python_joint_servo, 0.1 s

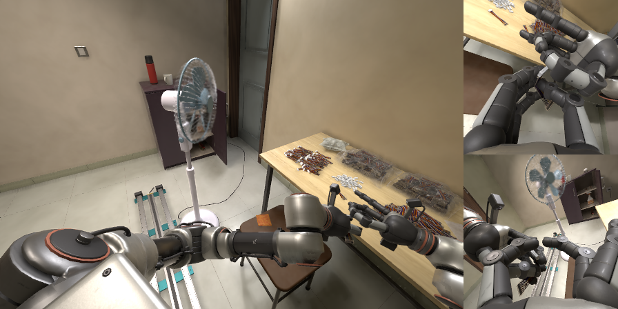R joints 89 33 -130 91 50 49 140, 622 -12 956, 5 100 4, 93 -3 -37, 4, tips 0 -12 128, 23 102 129, 0 10 130, -23 102 130. L joints 35 15 -57 122 12 -78 152, 588 -24 914, 67 -47 -58, -30 -88 36, 0, tips 0 3 142, 23 -2 145, 0 -11 148, -23 3 144. Torso joints 634. Base. Camera 121 53 1384, 67 49 -55, 59 -81 0
right.servo_j([1.561, 0.570, -2.263, 1.590, 0.879, 0.861, 2.440])
right.gripper.move(0.004)
right.move_thumb(0.000, -0.012, 0.128)
right.move_index(0.023, 0.102, 0.129)
right.move_middle(0.000, 0.010, 0.130)
right.move_ring(-0.023, 0.102, 0.130)
left.servo_j([0.619, 0.264, -0.995, 2.122, 0.202, -1.366, 2.655])
left.gripper.move(0.000)
left.move_thumb(0.000, 0.003, 0.142)
left.move_index(0.023, -0.002, 0.145)
left.move_middle(0.000, -0.011, 0.148)
left.move_ring(-0.023, 0.003, 0.144)
torso.move(0.634)
base.move(0.000, 0.000, 0.000)

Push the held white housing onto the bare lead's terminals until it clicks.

right.servo_j([1.544, 0.497, -2.291, 1.423, 0.757, 1.043, 2.532])
right.move_thumb(0.000, -0.012, 0.129)
right.move_index(0.023, 0.103, 0.129)
right.move_middle(0.000, 0.010, 0.131)
right.move_ring(-0.023, 0.103, 0.128)
left.servo_j([0.622, 0.264, -0.993, 2.126, 0.206, -1.370, 2.655])
left.move_thumb(0.000, -0.007, 0.137)
left.move_index(0.023, 0.007, 0.140)
left.move_middle(0.000, 0.010, 0.138)
left.move_ring(-0.023, 0.004, 0.143)
torso.move(0.633)
